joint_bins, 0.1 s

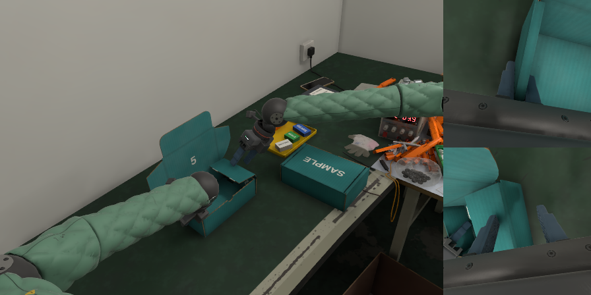R joints 71 54 -80 100 83 -52 44, 854 -245 834, 35 45 -82, 6 -89 -46, 59. L joints 91 25 -113 100 56 -66 93, 827 5 771, 47 4 -88, 9 -100 0, 9. Torso joints 601. Base. Camera 158 338 1557, 65 -48 -59, -65 -76 -10

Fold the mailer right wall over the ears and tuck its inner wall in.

128 127 127 132 112 129 140 98 128 128 128 128 128 128 128 18 128 128 128 128
